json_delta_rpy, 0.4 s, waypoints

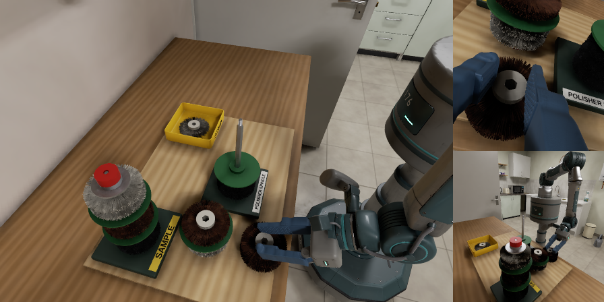R 545 368 919, 87 -13 -47, -14 -99 2, 33. Camera 604 626 1443, 7 -67 -74, -99 -11 1

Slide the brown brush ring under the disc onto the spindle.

{"arm": {"position": {"x": 8.2, "y": -19.9, "z": 85.6}, "rotation": {"roll": 0.1, "pitch": 0.1, "yaw": -0.4}, "grip": 0.31}}
